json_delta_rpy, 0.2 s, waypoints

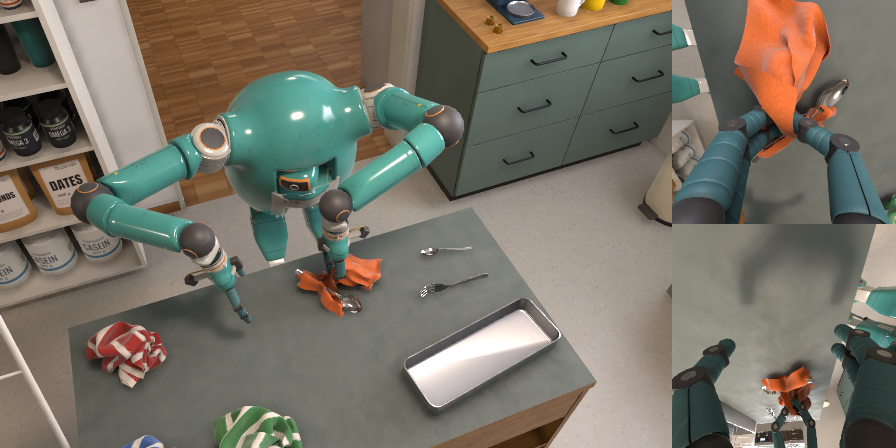R 454 -250 943, -1 26 -97, -100 3 2, 110, tips 0 -64 146, 12 63 147, -12 62 147. L 448 -16 929, -1 0 -100, 100 0 -1, 0, tips 0 12 145, 12 -4 146, -12 -4 147. Base. Camera 1274 -280 2101, -62 20 -76, 32 95 -1

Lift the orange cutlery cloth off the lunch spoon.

{"right": {"position": {"x": -0.3, "y": 0.2, "z": -0.2}, "grip": 0.88, "thumb": {"thumb_x": 0.0, "thumb_y": -0.4, "thumb_z": 0.2}, "index": {"index_x": 0.0, "index_y": 0.4, "index_z": -0.1}, "middle": {"middle_x": 0.0, "middle_y": 0.1, "middle_z": 0.0}}, "left": {"position": {"x": 1.1, "y": -4.1, "z": 4.0}, "thumb": {"thumb_x": 0.0, "thumb_y": -33.4, "thumb_z": -22.2}, "index": {"index_x": 0.0, "index_y": 25.4, "index_z": -15.7}, "middle": {"middle_x": 0.0, "middle_y": 27.1, "middle_z": -16.4}}, "base": {"forward": 0.0, "left": -0.1, "turn_left": 0.0}}
